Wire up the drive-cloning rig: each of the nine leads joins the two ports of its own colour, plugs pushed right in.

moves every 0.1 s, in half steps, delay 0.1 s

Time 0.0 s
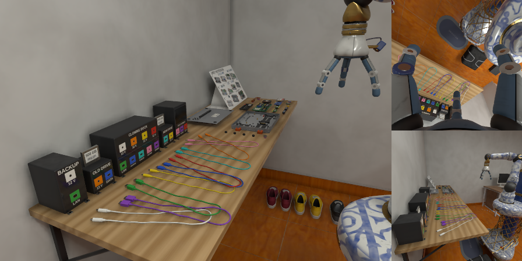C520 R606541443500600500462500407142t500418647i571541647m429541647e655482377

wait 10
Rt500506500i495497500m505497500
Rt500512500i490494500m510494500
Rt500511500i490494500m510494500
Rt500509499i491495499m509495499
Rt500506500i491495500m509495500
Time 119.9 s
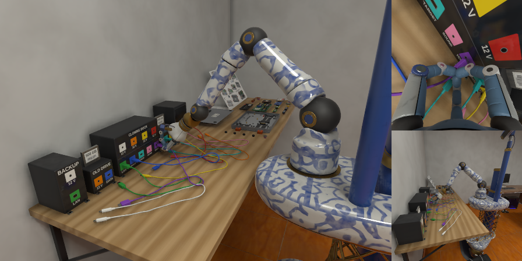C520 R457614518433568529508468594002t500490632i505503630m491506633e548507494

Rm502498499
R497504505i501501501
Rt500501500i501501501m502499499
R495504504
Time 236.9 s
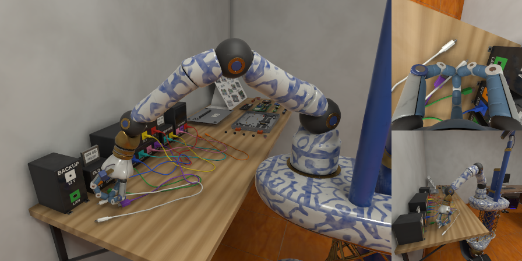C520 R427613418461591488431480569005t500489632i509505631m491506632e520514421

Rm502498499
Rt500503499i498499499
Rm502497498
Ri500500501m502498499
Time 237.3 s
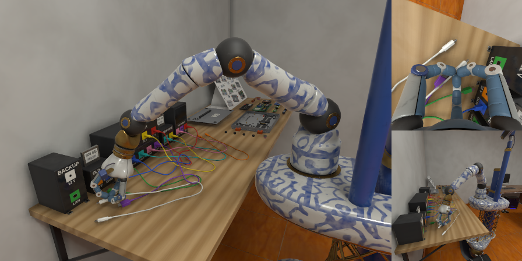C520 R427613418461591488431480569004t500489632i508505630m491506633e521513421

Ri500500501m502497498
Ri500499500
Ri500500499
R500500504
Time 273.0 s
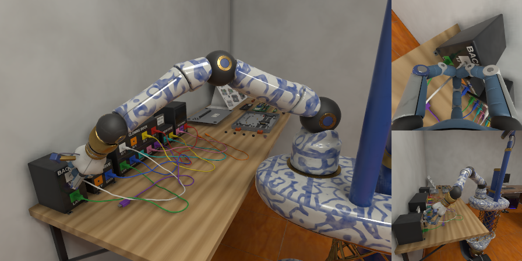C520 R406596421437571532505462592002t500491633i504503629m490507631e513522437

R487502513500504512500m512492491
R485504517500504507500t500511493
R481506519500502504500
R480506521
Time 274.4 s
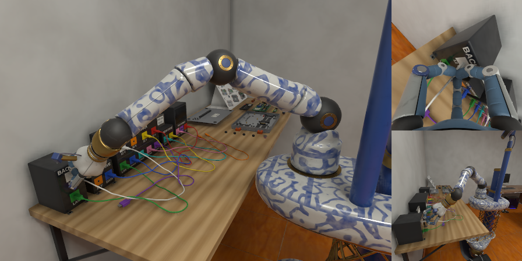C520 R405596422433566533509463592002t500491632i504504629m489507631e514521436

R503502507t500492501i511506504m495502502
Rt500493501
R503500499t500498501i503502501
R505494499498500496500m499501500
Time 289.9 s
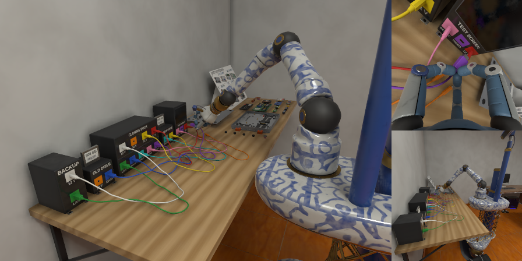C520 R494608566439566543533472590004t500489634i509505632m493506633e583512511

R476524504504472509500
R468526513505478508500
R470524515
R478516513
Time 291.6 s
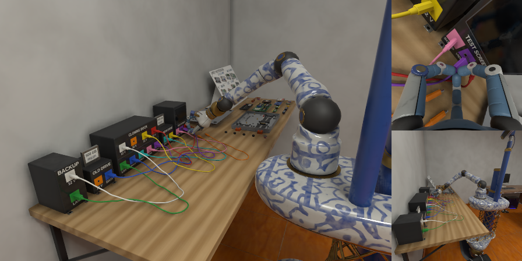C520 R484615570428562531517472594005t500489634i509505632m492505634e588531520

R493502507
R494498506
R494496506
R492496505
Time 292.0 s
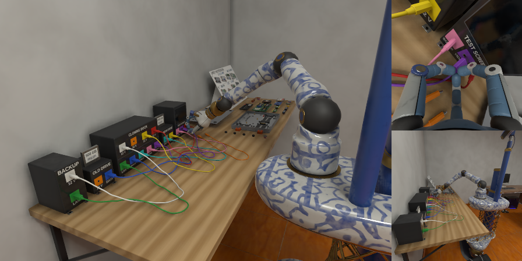C520 R484614570428562531517472594005t500488634i509505632m491504634e587531520

R493498503
hold
hold
hold
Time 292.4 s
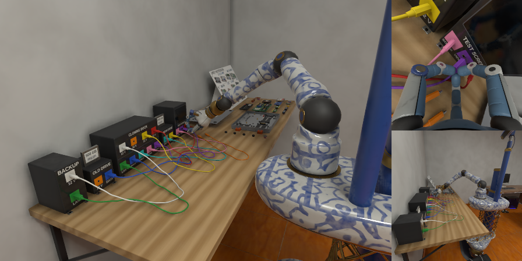C520 R484613570428562531517472594006t500488634i509505632m490504634e587530520

R494502506
hold
hold
R498502503
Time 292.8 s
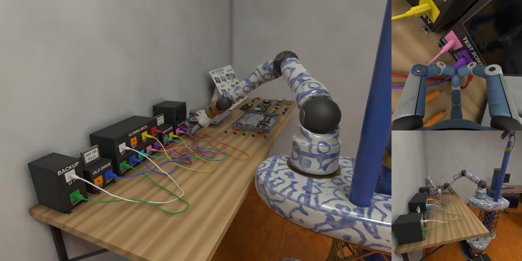C520 R484613570428562531517472594006t500488634i509505632m490504634e587530520

R502502501503498499500
R501504498508496495500
R498504499512494491500
R497504498515494491500
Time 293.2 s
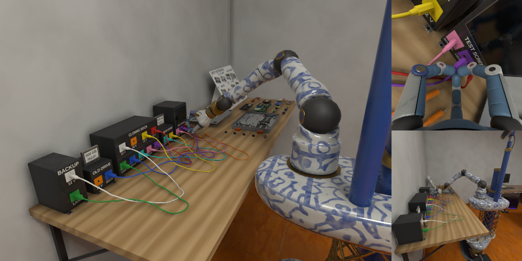C520 R484613570429562532514467593005t500489634i509505632m491505634e587529520

R497504501515494491500
R496502502509496494500
R496504502
hold
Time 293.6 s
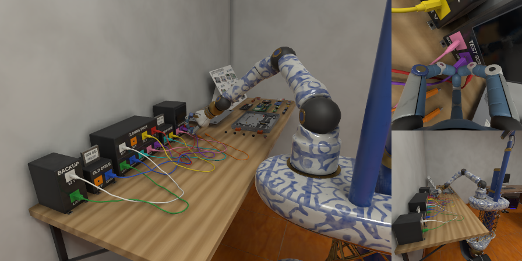C520 R484613569431563535509459591005t500489634i509505632m491505634e584526518

R497504505
R494504506
R494504506
R494502506
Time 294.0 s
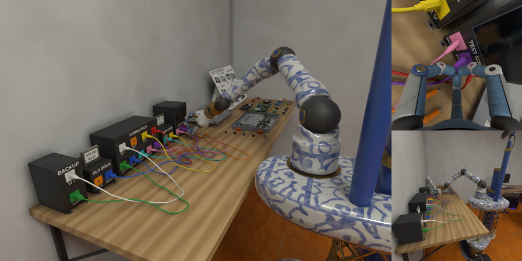C520 R483613569431563535509459591005t500489634i509505632m491505633e583526518

R493502507
R494500510
hold
Rt500503499m503499499
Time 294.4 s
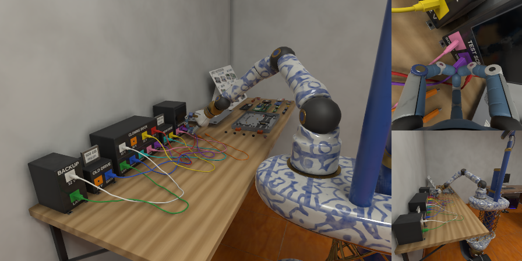C520 R483613570431563535509459591005t500488633i509505632m491504633e583526518

R493502507t500503498i499499499m504498498
hold
hold
Rt500504498i498499499
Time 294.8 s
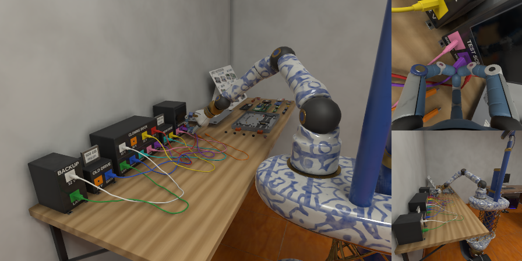C520 R483613570431563535509459591005t500488633i508505632m492504633e583526518

Rt500505498m505498497
Ri497498499
hold
hold
Rt500504498i499499499
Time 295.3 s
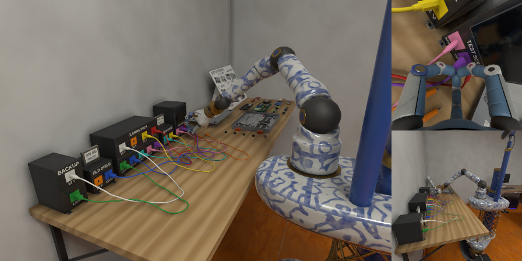C520 R483613570431563535509459591004t500488633i507504631m492504633e583526518

Ri501501500m504498498
R494504506t500503499i502501501
R498504503m503499499
R503504502503500499500
R504508505507500497500t500502499i501501501
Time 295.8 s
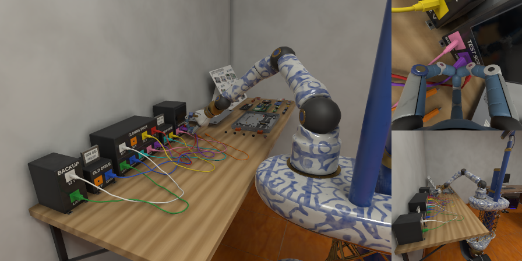C520 R484613570431563536509459591003t500489633i508504631m492505634e583525518

R503510507507500497500m502498498
R499508506504500498500
hold
R497504505
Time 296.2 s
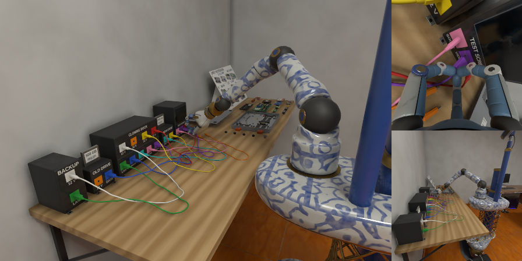C520 R484614570432563538508455589004t500489633i508505631m492505634e582525518

R495504504
R495504504
R494502506
R494502506
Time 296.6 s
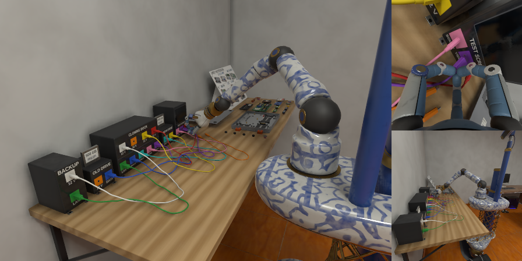C520 R484614570432563538508455589004t500489633i508505631m492505633e582525518

R492502505
R491500506
R491500506
hold
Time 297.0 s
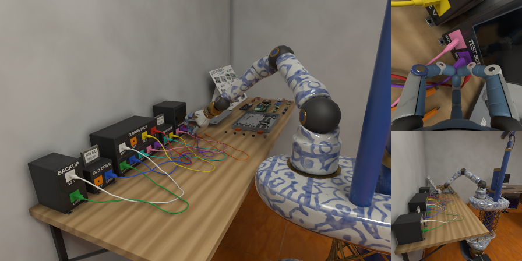C520 R484613570432563538508455589004t500488633i508505632m491504633e581525517

Rt500503499i499499500m504499499
Ri499499499m504498498
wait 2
R489502507496500502500
R485502509493502503500m504499499
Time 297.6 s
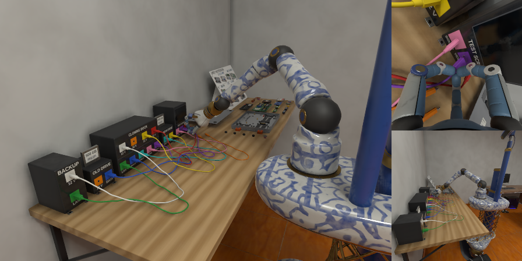C520 R483613570432563538508455589004t500488633i507504631m491504633e581524517

R483502513492502505500
R480502514494502506500t500505498i499500500m505499498
R477504514495502504500t500506498i497499499m507498497
R472506516496502502500t500507498i497498498
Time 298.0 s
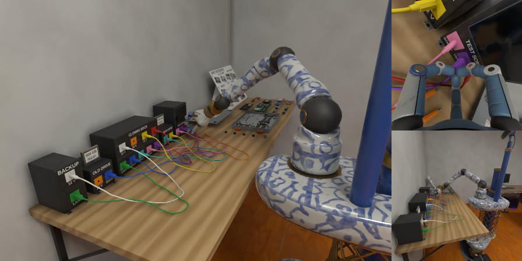C520 R483613570431563535511461591004t500487632i507504631m491503632e582526518

R469506516t500507498m508498497
R468506518
hold
R468506518
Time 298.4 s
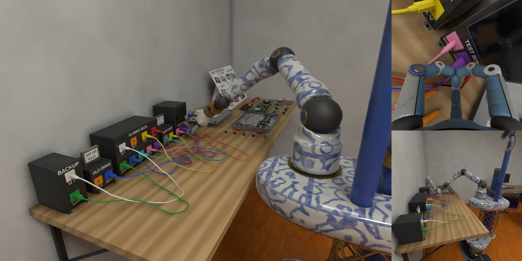C520 R483613570431563535511462592005t500487632i507504630m491503631e582526518

hold
hold
hold
hold
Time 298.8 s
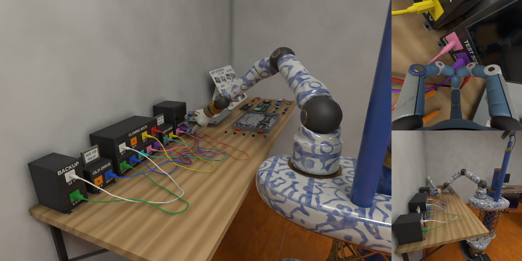C520 R483612570431563535511462592005t500487631i507504630m491502631e582526518

hold
hold
hold
hold
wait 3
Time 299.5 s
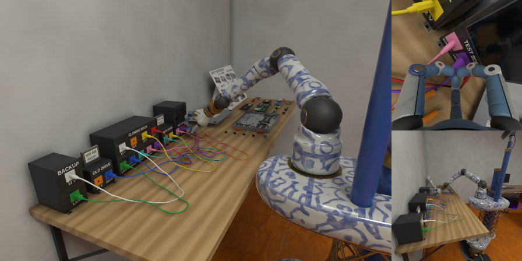C520 R483612570431563535511462592005t500487631i507504630m491502631e582526518

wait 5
R474510512
R480510509
R490510505
R496508502
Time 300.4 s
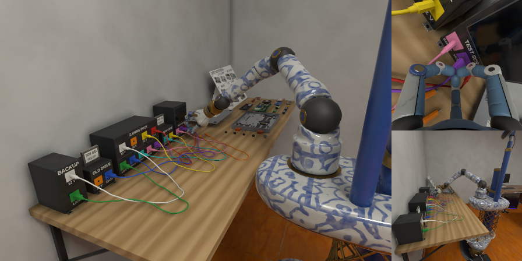C520 R483613570431563535511462592004t500488632i507505631m491503632e582526518

R501508498
R507506497
Rt500503498i500500501m506496496
Rm504496497
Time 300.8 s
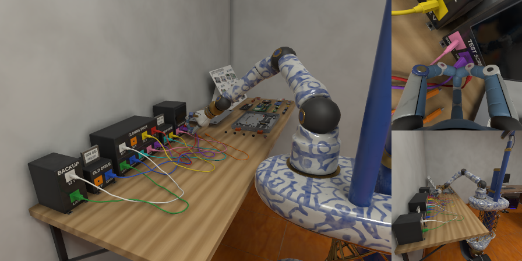C520 R484613569431563535512461592001t500490633i506503630m492506633e584526518

R501504503t500502499i501501501
Rm503497498
hold
Rt500502499i501501501
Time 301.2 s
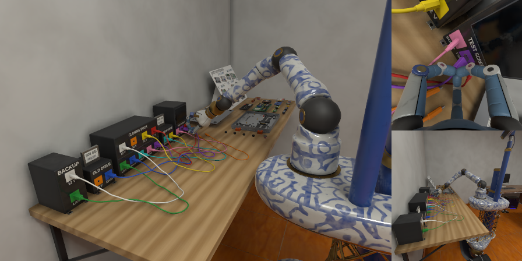C520 R485613569431563535512462592002t500490633i507504631m492505634e585526518

hold
hold
R499504502502502501500m503498498
R501506503503504502500
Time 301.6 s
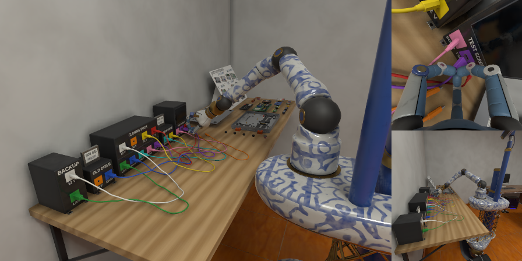C520 R485613569431563535512461591003t500490633i507504632m492505634e585526518

R497506505
R494506506
R493506507
R493504507
